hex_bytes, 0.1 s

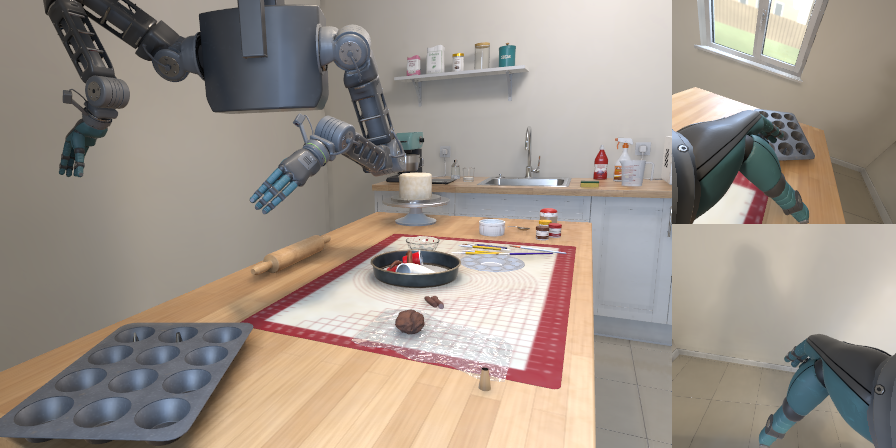R -657 72 1158, -21 96 -21, -71 0 70, 96, tips 15 -12 123, 21 106 124, 4 106 125, -13 107 122. L -163 128 995, -75 66 5, 4 -3 100, 96, tips 15 12 123, 21 -106 124, 4 -106 125, -13 -107 122. Camera 387, -1 19 98, 100 4 0

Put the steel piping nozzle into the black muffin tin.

7D38008978008008000008008008008008008008008008008008008007927FA85F800800800000800800800800800800800800800800800800
